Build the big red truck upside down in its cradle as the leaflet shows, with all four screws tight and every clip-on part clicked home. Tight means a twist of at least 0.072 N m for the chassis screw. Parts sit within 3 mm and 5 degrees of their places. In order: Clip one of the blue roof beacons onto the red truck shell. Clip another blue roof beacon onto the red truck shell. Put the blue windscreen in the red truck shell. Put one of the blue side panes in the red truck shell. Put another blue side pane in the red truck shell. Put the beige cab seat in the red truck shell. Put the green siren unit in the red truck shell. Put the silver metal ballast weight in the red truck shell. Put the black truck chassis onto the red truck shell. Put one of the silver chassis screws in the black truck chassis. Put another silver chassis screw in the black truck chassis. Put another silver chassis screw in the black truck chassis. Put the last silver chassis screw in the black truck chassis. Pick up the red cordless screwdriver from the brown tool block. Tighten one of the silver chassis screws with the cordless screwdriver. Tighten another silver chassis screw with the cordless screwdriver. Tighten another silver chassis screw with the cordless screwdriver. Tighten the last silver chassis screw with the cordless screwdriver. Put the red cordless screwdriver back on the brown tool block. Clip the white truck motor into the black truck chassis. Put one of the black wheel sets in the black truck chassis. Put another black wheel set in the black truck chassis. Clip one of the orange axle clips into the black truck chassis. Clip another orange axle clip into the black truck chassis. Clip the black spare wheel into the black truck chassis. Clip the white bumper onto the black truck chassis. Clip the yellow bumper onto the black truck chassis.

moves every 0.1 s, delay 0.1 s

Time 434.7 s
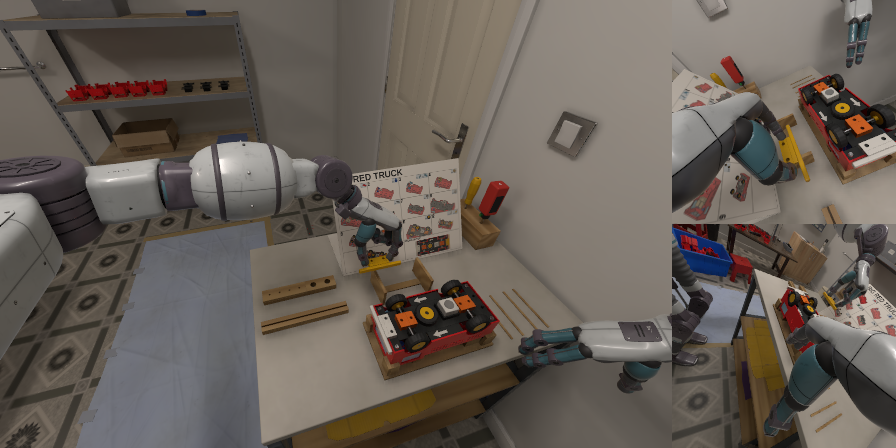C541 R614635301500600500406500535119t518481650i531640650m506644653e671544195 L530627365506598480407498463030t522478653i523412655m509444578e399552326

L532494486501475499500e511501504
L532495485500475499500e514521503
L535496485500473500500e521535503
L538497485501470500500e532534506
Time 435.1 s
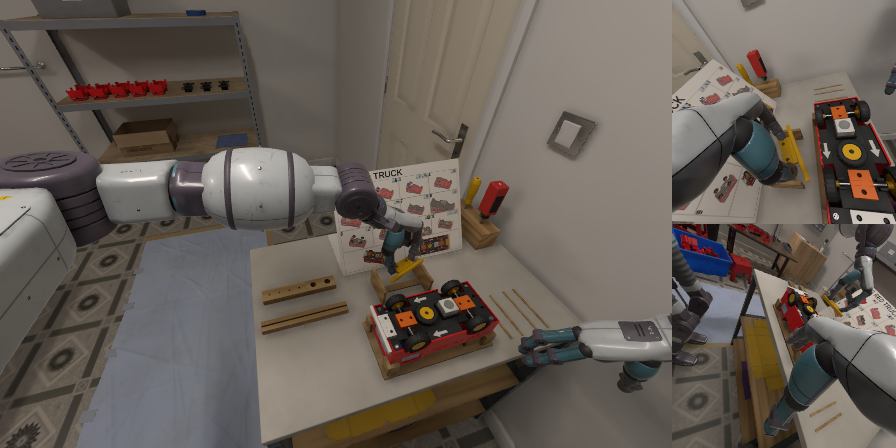C541 R614635301500600500406500535119t518481650i531640650m506644653e671544196 L544625359512598483427497432030t522478653i523412655m509444578e405558328

L542494484502467500500e544524510
L545495482501465500500e556518512
L547497480501464500500e567517511
L548497480502464500500e576514508
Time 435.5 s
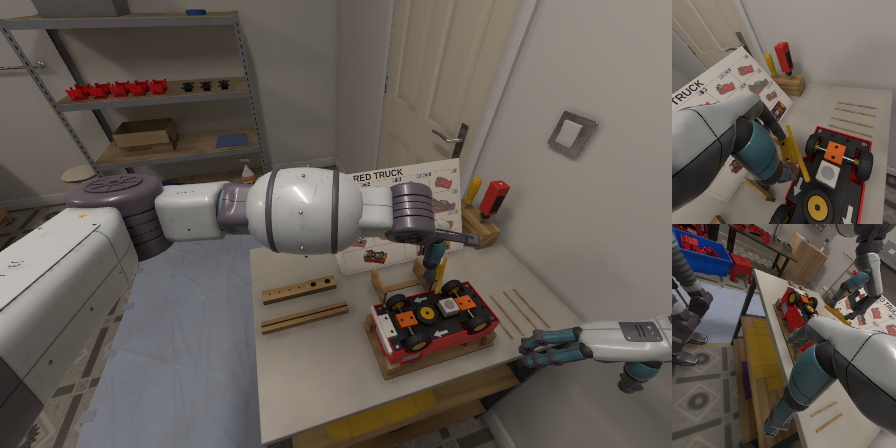C541 R614635302500600500406500535119t518481650i531640650m506644653e671544195 L562622352519598491467497406030t522478653i523412655m509444578e426567332

L547500480501465501500e582514504
L546503481501466501500e585514499
L539507484501470502500e575514494
L530509487501477502500e560512491
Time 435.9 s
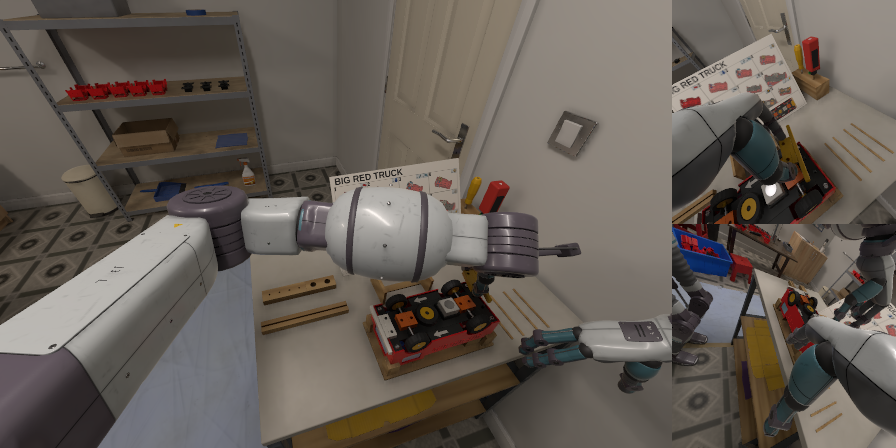C541 R614635301500600500406500535119t518481650i531640650m506644653e671544195 L580623345521598501514498401030t522478653i523412655m509444578e457573332

L518512492501486501500e536510492
L507514496e516508494
L501513499e505506497
L500509500
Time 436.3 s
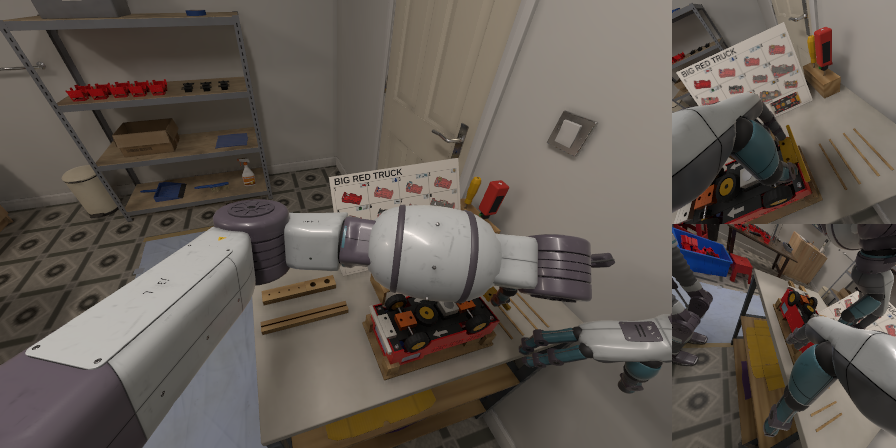C541 R614635302500600500406500535119t518481650i531640650m506644653e671544195 L585628343520598504526499404030t522478653i523412655m509444578e467577329

L500508500
L500504500
L500503500500499500500t502484497i501514497
hold
